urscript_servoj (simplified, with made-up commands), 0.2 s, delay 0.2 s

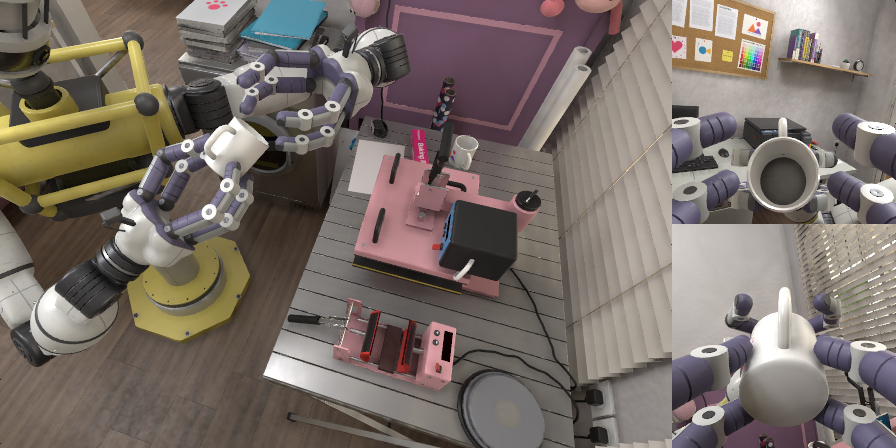R joints 52 -10 -39 102 -80 40 -118, 493 339 464, -24 89 39, 94 31 -13, 52, tips 30 -39 234, 29 39 234, -29 37 233, -29 -37 233. L joints 108 101 -73 118 -4 54 -138, 469 442 538, 33 -94 8, -94 -32 14, 85, tips 30 55 235, 29 -55 235, -29 -55 235, -29 55 235. Torso joints 390. Camera 1009 333 949, -52 24 -82, 40 92 2
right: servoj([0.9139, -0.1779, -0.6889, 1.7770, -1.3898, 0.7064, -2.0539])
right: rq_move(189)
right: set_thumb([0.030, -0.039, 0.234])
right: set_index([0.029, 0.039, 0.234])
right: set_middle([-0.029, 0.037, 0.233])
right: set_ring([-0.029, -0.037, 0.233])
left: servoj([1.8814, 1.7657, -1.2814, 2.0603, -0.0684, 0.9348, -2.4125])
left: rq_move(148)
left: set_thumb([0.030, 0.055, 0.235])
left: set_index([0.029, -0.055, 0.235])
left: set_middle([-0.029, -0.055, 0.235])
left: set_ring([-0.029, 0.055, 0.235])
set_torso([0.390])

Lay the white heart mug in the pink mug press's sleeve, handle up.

right: servoj([0.9203, -0.1681, -0.6860, 1.7730, -1.3853, 0.7146, -2.0451])
right: rq_move(208)
right: set_thumb([0.029, -0.015, 0.226])
right: set_index([0.029, 0.004, 0.222])
right: set_middle([-0.029, 0.006, 0.222])
right: set_ring([-0.029, -0.005, 0.222])
left: servoj([1.8765, 1.7491, -1.2703, 2.0490, -0.0981, 0.9458, -2.4030])
left: rq_move(167)
left: set_thumb([0.030, 0.045, 0.235])
left: set_index([0.029, -0.046, 0.235])
left: set_middle([-0.029, -0.046, 0.235])
left: set_ring([-0.029, 0.046, 0.235])
